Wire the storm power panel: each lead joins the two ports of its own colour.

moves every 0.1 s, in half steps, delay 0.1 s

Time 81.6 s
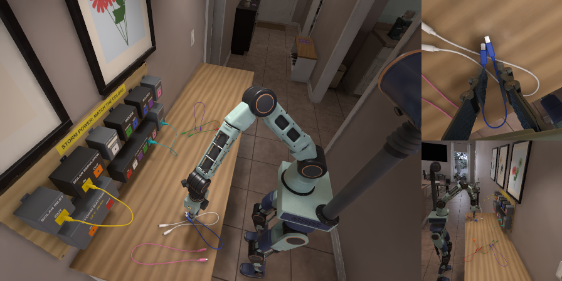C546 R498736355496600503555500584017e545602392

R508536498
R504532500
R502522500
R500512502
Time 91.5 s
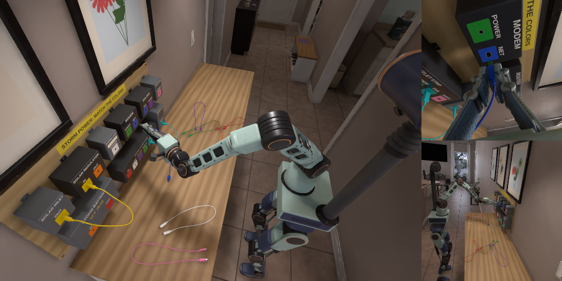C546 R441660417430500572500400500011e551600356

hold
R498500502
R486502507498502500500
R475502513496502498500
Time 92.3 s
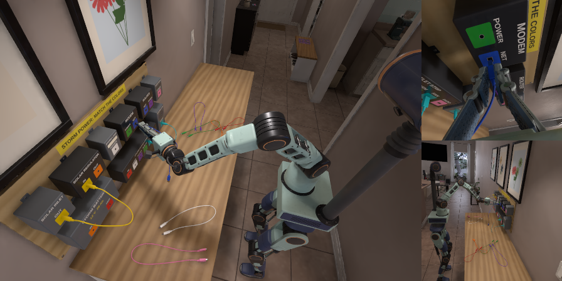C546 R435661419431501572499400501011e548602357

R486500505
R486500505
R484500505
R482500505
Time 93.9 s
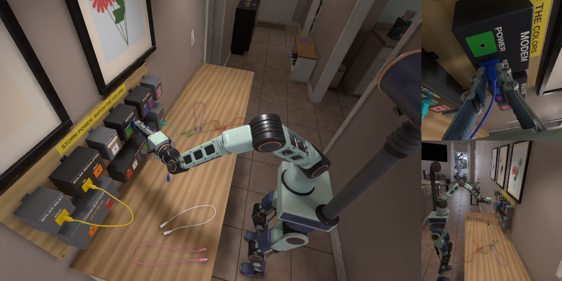C546 R432661420431502572499400501028e546604357

R504500496
R521500479
R542500462500500500536
R567504450500498496500
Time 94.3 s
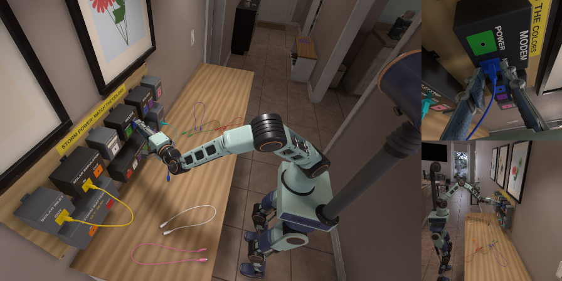C546 R435661417431502572499400502030e549602355

R581518449499494490500e550458493
R580546461501488478500e546458505
R569574474502480464500
R563590478501474454500
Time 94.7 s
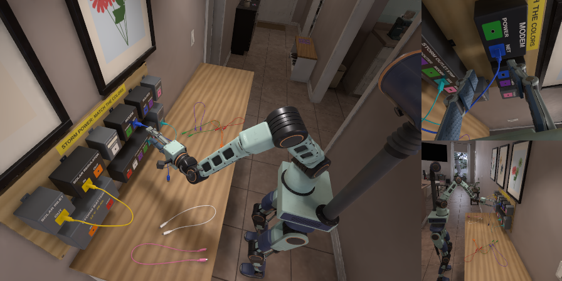C546 R450666408427508568491400501064e557595355

R563594480499472450500
R565596480499472448500
R563594480499474450500
R563594478499474452500
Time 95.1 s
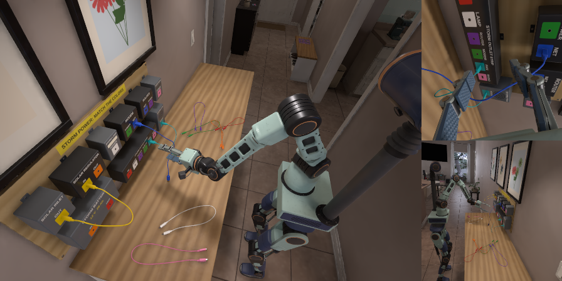C546 R465688402422538550452412493066e565587361

R565596478499472450500
R567596480499470450500
R561588483499474452500
R537554488500484470500
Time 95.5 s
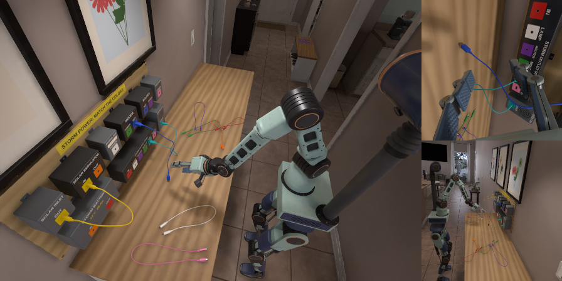C546 R480709397433565534427435480066e565586365

hold
hold
hold
hold
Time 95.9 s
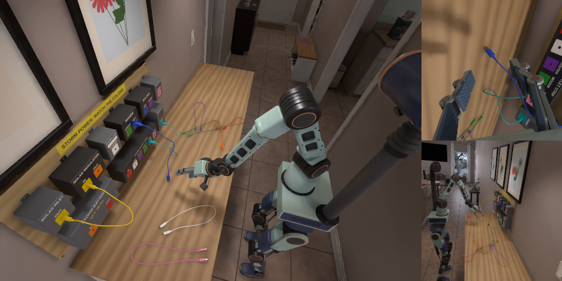C546 R483714396437571531422442476066e565586365

R492548504511474485500
R486596509524448471500e422546540
R481614513526440464500e413558559
R479600515522444469500e427556558
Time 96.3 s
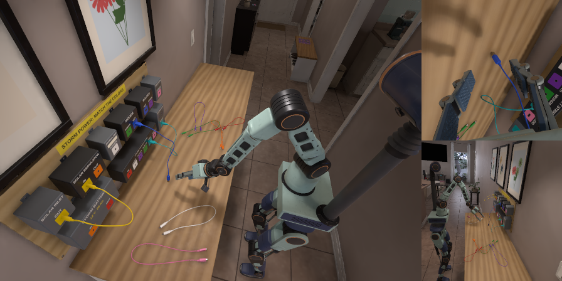C546 R480727398441576525424457451066e552595371

R468566528515464479500e445546555
R456534539506484492500
R470510528
R490502509500500500500
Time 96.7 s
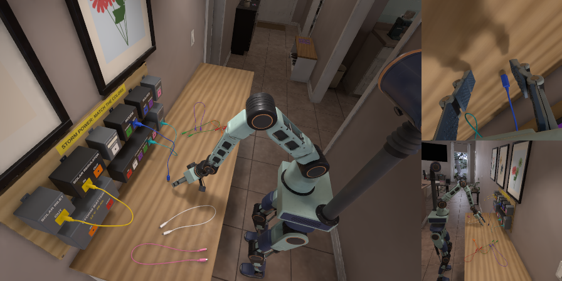C546 R473740404446582520433472431066e543602381

hold
hold
R500500502498498500500
R498500502498496502500
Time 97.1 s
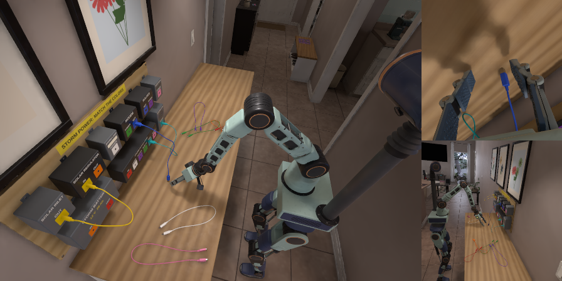C546 R472740404446582519433472431066e543602382

hold
R500500500
hold
hold
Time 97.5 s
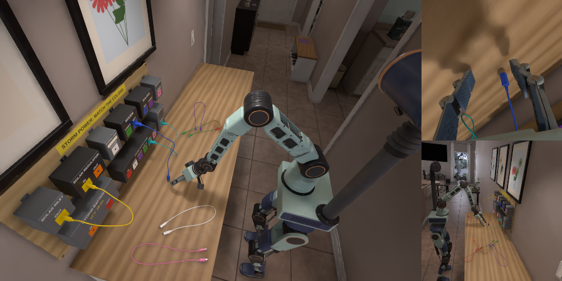C546 R472740404445581518434471430066e543602384

hold
R500500502500502502500
hold
hold
hold
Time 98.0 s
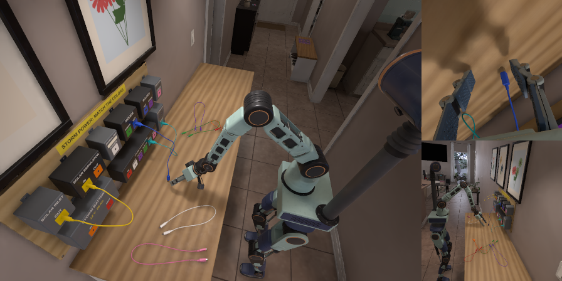C546 R472739405444581519434471431066e543602384

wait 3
R506490498480534503500
R512480495460566508500
R512478495453578511500
R510486499451582511500
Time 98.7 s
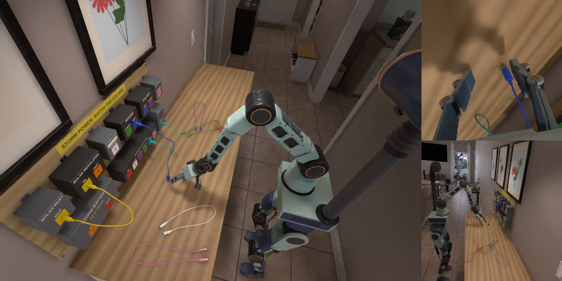C546 R474737404447582520418457462066e546599384

R506490500451582513500
R506490498453580513500
R506490498453582513500
R504492498451582513500
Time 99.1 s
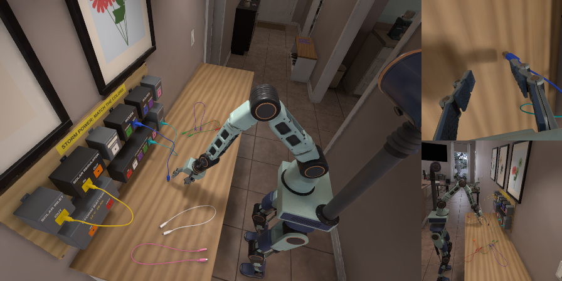C546 R475734404452585520422448534066e549597386

R504496500451582511500
R504496500451584511500
R502494498451584513500
R502494500451584513500
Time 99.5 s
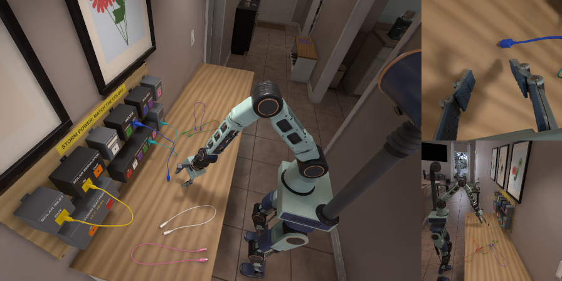C546 R476733404456588517460464584066e550596389

R502496502449584511500
R500498500448584509500
R500500498448584509500e508502530
R500500498448584509500
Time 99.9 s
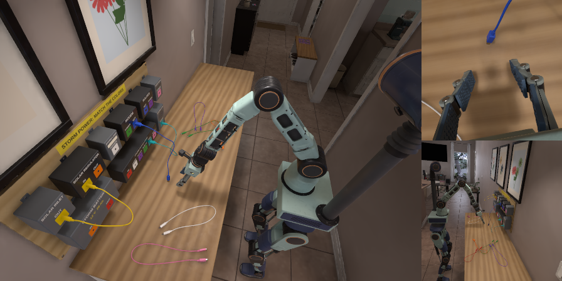C546 R476732404457590510533506594066e552595397

R502502502448584507500e497498484
R500500500446588507500e492498466
R498500498448584507500
R498502502448586505484
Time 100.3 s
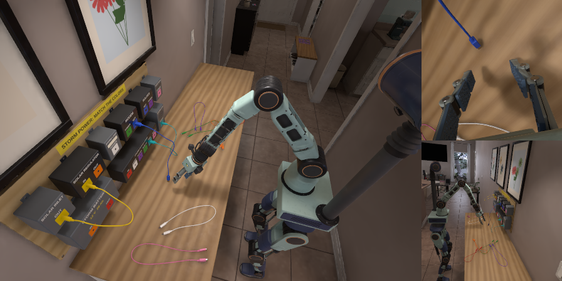C546 R476732403456590502576536554066e552595395

R496504504448584505500
R496504500448582505500
R496504502448584503500
R496504502448584503500
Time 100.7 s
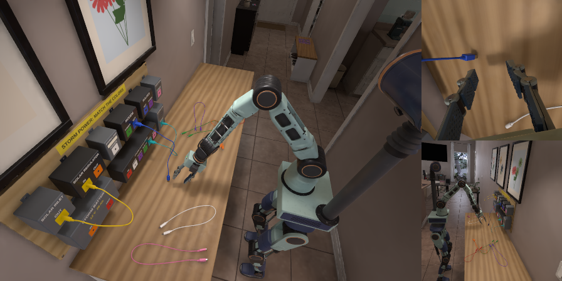C546 R476733403452587497586547480049e552596399

R496506502446584505500
R496508500448580505500
R494510502448580503500
R492508502448578503500
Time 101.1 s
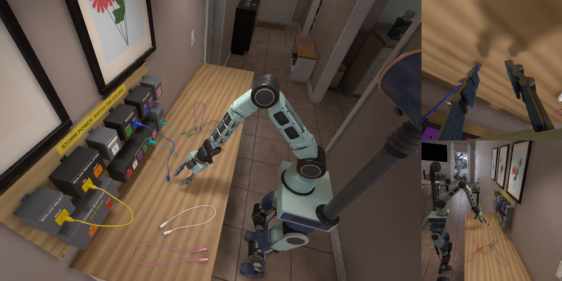C546 R475735404445584495543523413050e551598404

R492510502448576505500
R492514504450578505500
R488518505450576505500
R486520503454570505500
